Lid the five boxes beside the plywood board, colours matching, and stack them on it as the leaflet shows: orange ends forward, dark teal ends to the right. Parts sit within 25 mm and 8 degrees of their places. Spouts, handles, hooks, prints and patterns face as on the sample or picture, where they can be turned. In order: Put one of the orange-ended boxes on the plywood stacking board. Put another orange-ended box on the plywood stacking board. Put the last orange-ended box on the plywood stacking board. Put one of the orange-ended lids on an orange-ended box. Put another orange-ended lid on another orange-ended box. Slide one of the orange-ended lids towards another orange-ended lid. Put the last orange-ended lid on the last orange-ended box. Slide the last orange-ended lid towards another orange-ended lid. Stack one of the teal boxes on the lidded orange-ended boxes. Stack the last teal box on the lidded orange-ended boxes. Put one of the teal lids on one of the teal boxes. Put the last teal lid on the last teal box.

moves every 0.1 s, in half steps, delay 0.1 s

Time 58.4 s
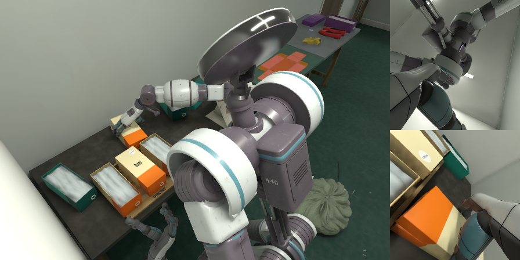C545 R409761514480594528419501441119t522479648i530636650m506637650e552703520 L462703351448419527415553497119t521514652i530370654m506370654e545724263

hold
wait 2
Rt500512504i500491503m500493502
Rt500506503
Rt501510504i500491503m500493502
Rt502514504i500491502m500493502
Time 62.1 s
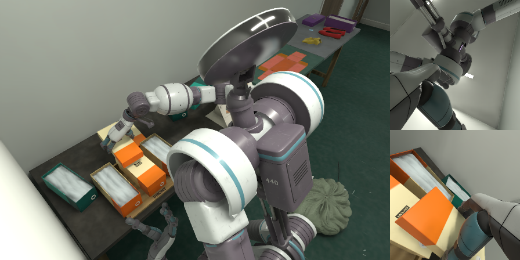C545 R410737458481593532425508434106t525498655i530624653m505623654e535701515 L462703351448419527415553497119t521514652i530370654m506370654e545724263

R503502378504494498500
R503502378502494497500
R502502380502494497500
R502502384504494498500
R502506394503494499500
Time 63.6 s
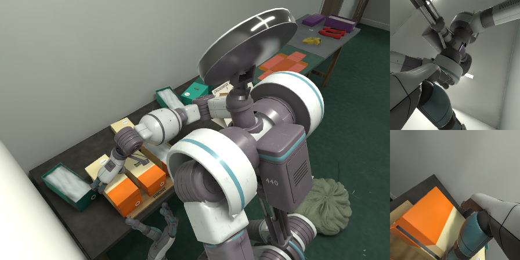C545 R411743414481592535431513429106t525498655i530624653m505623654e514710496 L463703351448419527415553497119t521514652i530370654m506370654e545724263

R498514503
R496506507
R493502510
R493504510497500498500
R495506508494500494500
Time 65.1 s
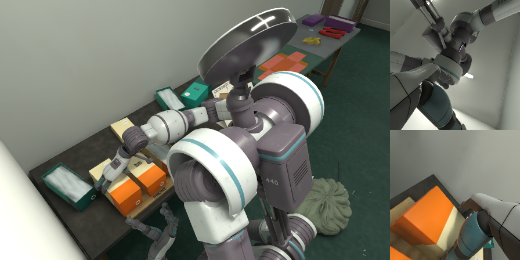C545 R411752419477594524431502428106t526498655i530625653m507624655e525716499 L463703351449419527415553497119t521514652i530370654m506370654e545724263

R500524500m499492500
R500520500
R500514500
Rm499499500
R500502500m499498500
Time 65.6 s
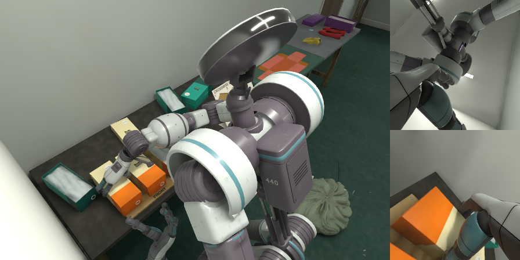C545 R411756419477594524431502427106t526498655i530625654m506624654e526718498 L463703351448419527415553497119t521514652i530370654m506370654e545724263

Rm499497500
Rm499495500
Rt500510502i500495502m500496500
R500504500t500503500i500498500m500499500
Rt501500500i500499500m500501500
Rt501500500i500499500
R500500500i500501500m500501500
R500498500t500500501i500501500m500502500
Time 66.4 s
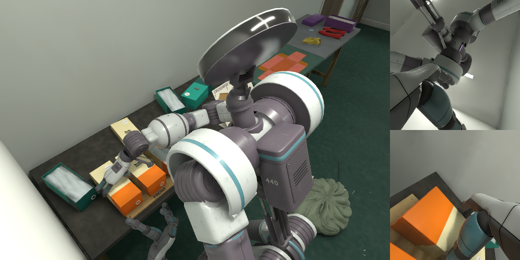C545 R411756418477594524431502427111t525495654i530627653m505625654e526718498 L463703351448419527415553497119t521514652i530370654m506370654e545724263

R498496499501500498500t500498500i500503500m500504500
R492494495509500489500t499493498i500506499m500507499
R488494490520500480500t497487495i500507498m501507498
R488492490525500476500i500504499
R493490496525500476500t497494497i500500499e428454479
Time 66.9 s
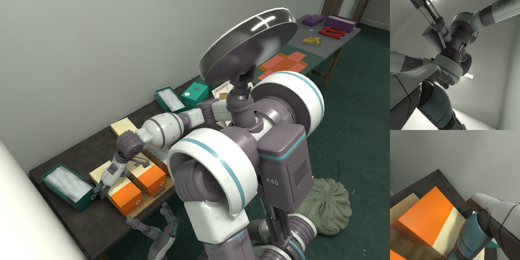C545 R410755417488593534432518428119t523485651i530635651m506633653e515713495 L462703351448419527415553497119t521514652i530370654m506370654e545724263

R504492508517500485500i500498500e458466494
R513494516
R521502519
R518498519
R518500519i500499501
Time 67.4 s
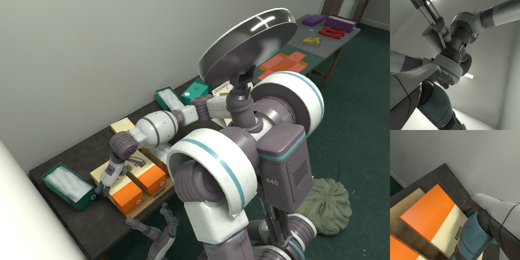C545 R413754421494591541434527430119t521483650i530635651m506634652e513709496 L463703351449419527415553497119t521514652i530370654m506370654e545724263

R517500518i500498501
R512500515
R507500507i500497501
R498500499
R491500492
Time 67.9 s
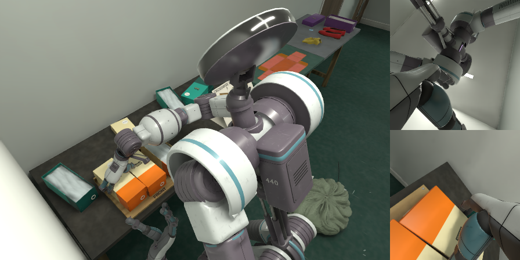C545 R416754424494591541434527430119t521483650i530633652m506634652e516709499 L463703351449419527415553497119t521514652i530370654m506370654e545724263

R492500490
hold
Ri500501499
hold
R499496502t500497499i500504498m500502499
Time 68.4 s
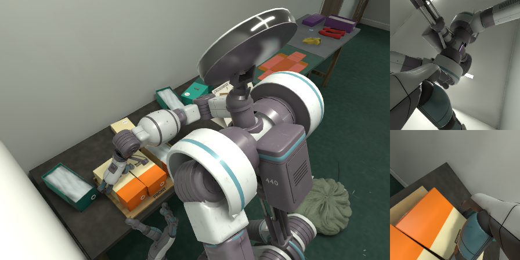C545 R415754423494591541434527430119t521483650i530633651m506634652e515709498 L463703351448419527415553497119t521514652i530370654m506370654e545724263

R500476500m500503499
R501452503t500497499
R498428518497502501500
R497418541495502504500
R495438578486502510500
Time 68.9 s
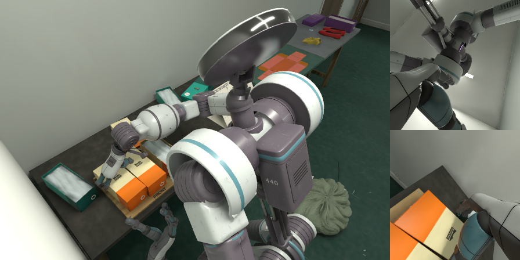C545 R414740426493591540433525430119t521480649i530636650m506637651e514704501 L462703351448419527415553497119t521514652i530370654m506370654e545724263

R494468608477502516500e592496565
R496498627471502522500e620512564
R495514628472502525500
R494532625476502522500
R492536622484504518500
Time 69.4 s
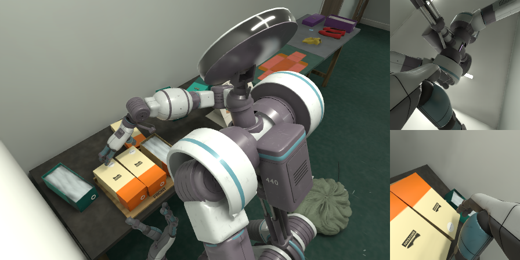C545 R412739455477595519430497428119t521480649i530636650m506637651e541706515 L463703351449419527415553497119t521514652i530370654m506370654e545724263

R492540619493506510500
R488540617501506503500
R488540614507508497500
R489540612512510493500
R489542612513510494500
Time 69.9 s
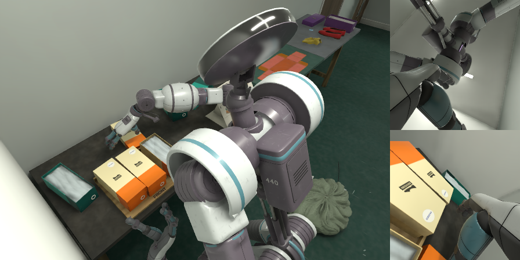C545 R409749485476595521426496433119t521480649i530636650m506637651e550705518 L463703351448419527415553497119t521514652i530370654m506370654e545724263

R488544609510508495500
R490546603507508497500e499490504
R492546593504506501500
R496544569502504504500
R497540541501502503500
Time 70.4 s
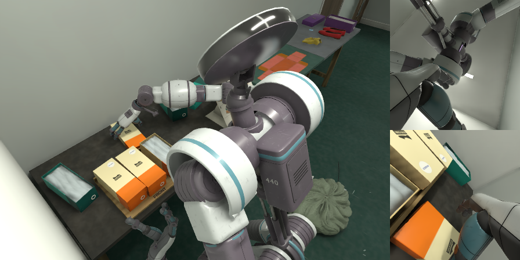C545 R407761511479594527422500437119t521480649i530636650m506637651e549704519 L462703351448419527415553497119t521514652i530370654m506370654e545724263

R498522518
hold
hold
hold
R503514502
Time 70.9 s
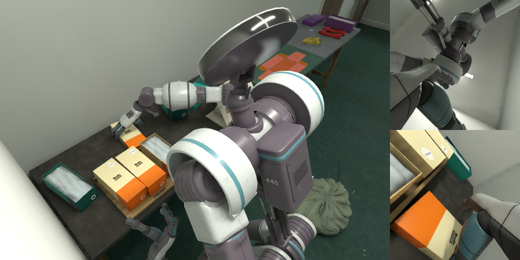C545 R407764513478594527422500437119t521480649i530636650m506637651e549705518 L463703351448419527415553497119t521514652i530370654m506370654e545724263

R507526504500502500500
R507532504
R503528502
R500522500
R500512500
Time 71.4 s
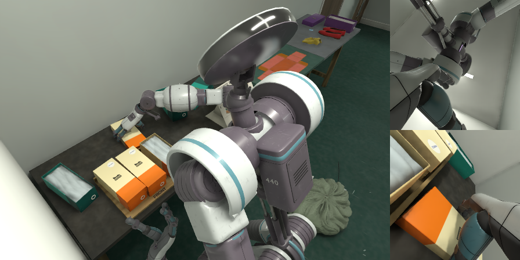C545 R408771514479594527421500438119t521480649i530636650m506637651e550708517 L463703351448419527415553497119t521514652i530370654m506370654e545724263

R500504500
hold
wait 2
Rt502513504i500491503m500491502
Rt502514505
Rt502514505i500491503m500491502
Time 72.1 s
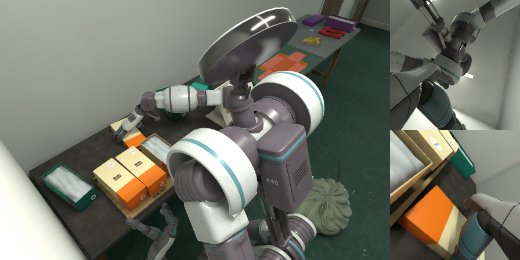C545 R408771514479594527421500438119t522486651i530632651m506633652e550708517 L462703351448419527415553497119t521514652i530370654m506370654e545724263

Rt502513503i500491502m500493501
Rt501509502i500492502m500494501
Rt501510502i500491502
Rt502518502i500491502m499497501
Ri500491502m499495502
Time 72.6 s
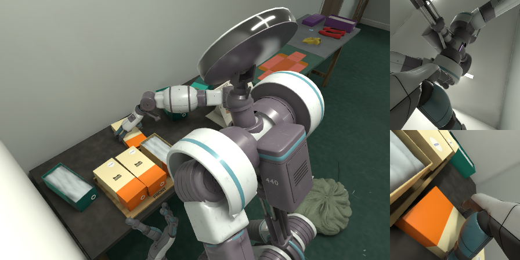C545 R408771514479594527421500438107t524496654i530624654m506624654e550708517 L463703351448419527415553497119t521514652i530370654m506370654e545724263

Rm499494502
Ri500492501m499493501
Rm500492500
hold
R500498500
R500482500
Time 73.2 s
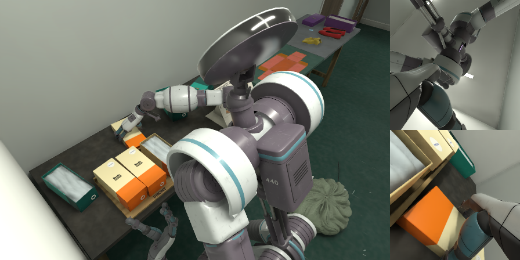C545 R408771514479594527421500438105t525499655i530624653m505624655e550708517 L463703351448419527415553497119t521514652i530370654m506370654e545724263

R500462500
R500442500
R501434498
R501438498e501470520
R504448498
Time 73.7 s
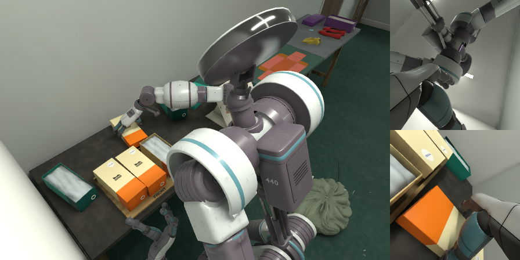C545 R408759513478594527421500438105t526499655i530624653m505624655e551703520 L463703351449419527415553497119t521514652i530370654m506370654e545724263

R504470498
hold
R500500500
hold
R500496500
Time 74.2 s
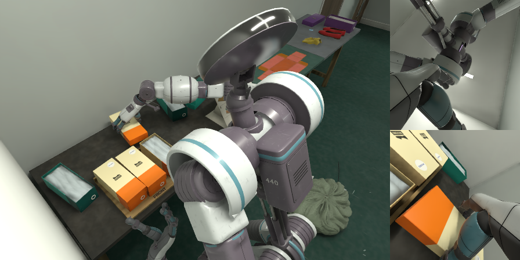C545 R409754513479594527421500438105t526499655i530624653m505624655e551701522 L462703351448419527415553497119t521514652i530370654m506370654e545724263

R501478498
R506456494501498498500
R520434480
R541428462503496499500
R561438444506494499500
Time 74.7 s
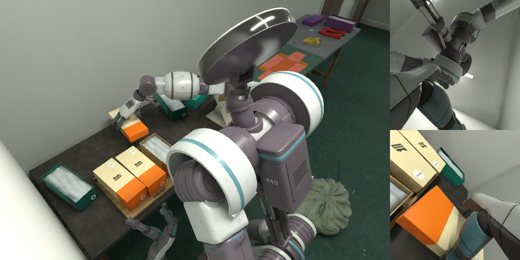C545 R413742509478594528423501437105t526499655i530624653m505624655e555697524 L462703351448419527415553497119t521514652i530370654m506370654e545724263

R577456431506494499500
R585478422504494498500
R587492418505494496500e558496510
R588506417505492496500
R587510418507492497500
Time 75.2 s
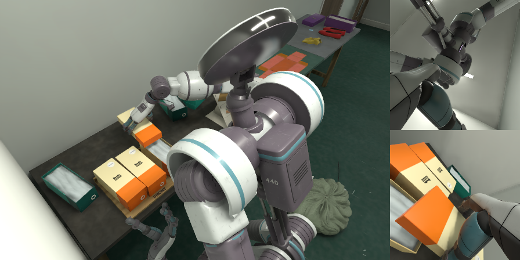C545 R434736490478592532426506433105t526499655i530624653m505624655e569695527 L463703351449419527415553497119t521514652i530370654m506370654e545724263

R590516418505492496500
R589512419504494498500
R583512425504494498500
R574512431506494499500
R558510445504494498500e525504498
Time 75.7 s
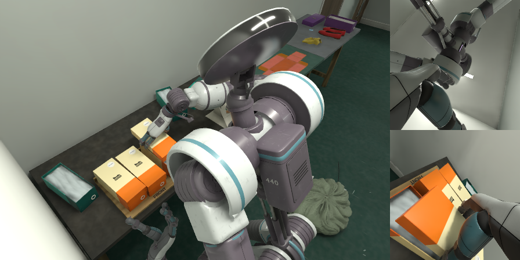C545 R455739470477590536430510429105t526499655i530624653m505624655e582699526 L463703351449419527415553497119t521514652i530370654m506370654e545724263

R542506461
R522504481501498498500
hold
hold
hold
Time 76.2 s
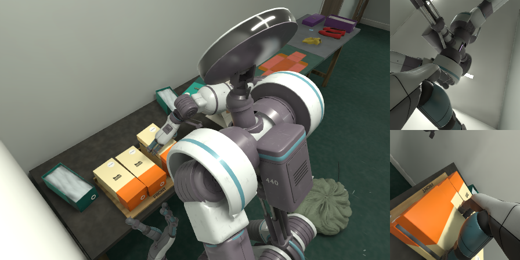C545 R461740465476590537432512428105t526499655i530624653m505624655e585699526 L463703351448419527415553497119t521514652i530370654m506370654e545724263

R497512501498500499500
R497524501
R497528501499500497500
R498522503
R497514505500500500500
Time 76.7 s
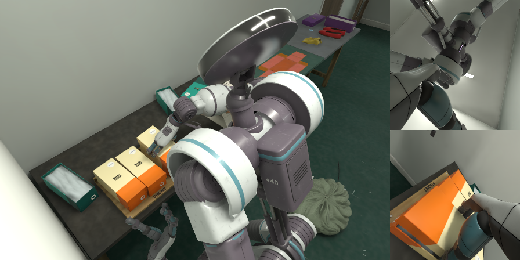C545 R460745465478590536432512428105t526499655i530624653m505624655e584701525 L463703351448419527415553497119t521514652i530370654m506370654e545724263

R496506507
R495502508498500499500
R492504509497500498500
R495508508494500494500
R497508508493500493500
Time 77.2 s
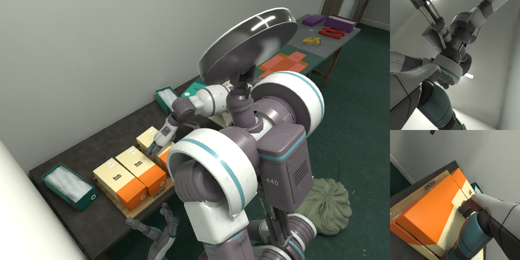C545 R459746467479592534432512427105t526499655i530624653m506624655e584701525 L463703351448419527415553497119t521514652i530370654m506370654e545724263

R503506509
R507504512497500501500
R508506510494500506500
R507508507489500510500
R508512505488500511500
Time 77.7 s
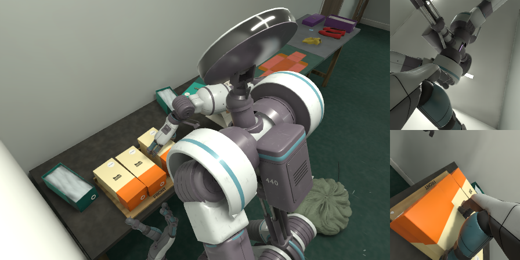C545 R460748469478593528432506427105t526499655i530624653m506624655e589700525 L462703351448419527415553497119t521514652i530370654m506370654e545724263

R506514506491500511500
R503518502
R500522500
R498526499
R500526500
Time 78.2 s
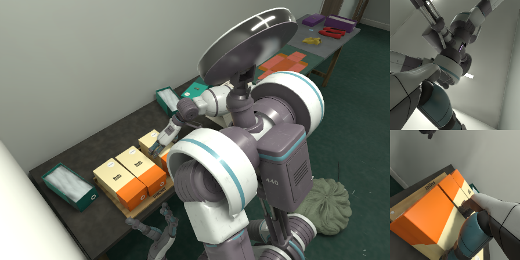C545 R461753469474593524432500427105t526499655i530624653m506624655e594702523 L462703351448419527415553497119t521514652i530370654m506370654e545724263

R503520499
R500512500
R500506500
hold
hold
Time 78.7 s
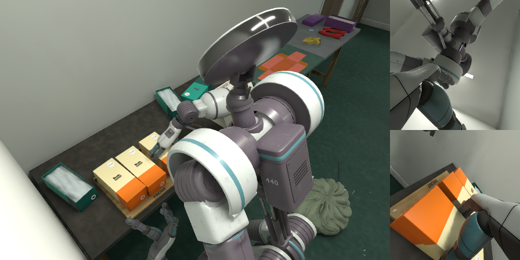C545 R461756470474593525432500427106t526498655i530625653m506624655e595703523 L463703351448419527415553497119t521514652i530370654m506370654e545724263

hold
R500502500t500508501i500496501m500499500
Rt500501500i500499500m500499500
Rt500500501i500501500m500501500
R500500500t500500501
R500498500t500500501i500501500m500501500
R500496500496500502500m500501500
R501494503487500513500t501498499i500504500m500504500
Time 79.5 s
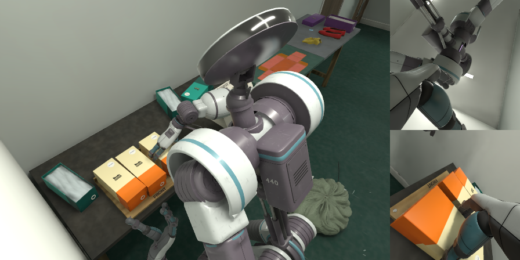C545 R461756469473593524432500427112t526495655i530628652m506627654e595703523 L462703351448419527415553497119t521514652i530370654m506370654e545724263

R501492506476500522500t498491497i500503501m500509498
R503490507472500527500t496487495i500508499m500509497
R498490506472500527500t496490497i500503499m500505498
R492494497482500517500t498495498i500501499m500500499
R483498489493500507500t499499499m500498500
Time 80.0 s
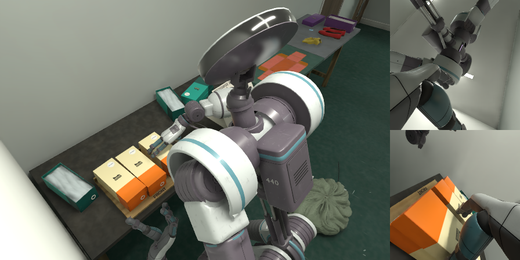C545 R460753469456590505435472430119t522483651i530631653m505635652e606700522 L463703351449419527415553497119t521514652i530370654m506370654e545724263

R479500481m500498501e479512499
R480500480
R482498481
R482500481
R482500481
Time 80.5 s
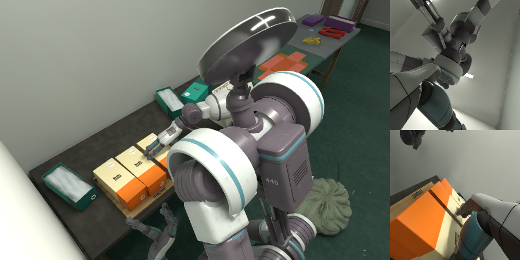C545 R455753465455589505435471430119t522481649i530629654m505633653e601704521 L463703351449419527415553497119t521514652i530370654m506370654e545724263

R482500481
R485500486t500502501
R492500490
R502500501
R509500508t500503502
